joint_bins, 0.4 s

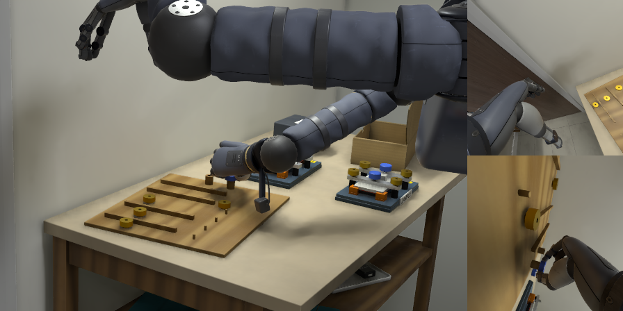R joints 36 52 -74 96 -17 -76 41, 544 -416 38, 18 -84 -51, 98 19 4, 12, tips 15 27 124, 15 64 125, 7 45 63, -10 43 56, -22 42 51. L joints 86 13 -67 86 49 -97 62, 611 -3 357, 0 0 -100, -100 0 0, 96, tips 15 12 123, 21 -106 124, 4 -106 125, -13 -107 122, -28 -104 102. Torso joints 751. Base. Camera 72 1142 578, 28 -92 -29, -95 -30 6

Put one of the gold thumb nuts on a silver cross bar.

128 128 128 128 128 128 128 36 127 118 130 127 138 130 128 128 128 128 128 128 128 128 128 128 128 128 128 128 128 128 255 128 128 128 128 128 128 128 128 128 128 128 128 128 128 128 128 128 128 128
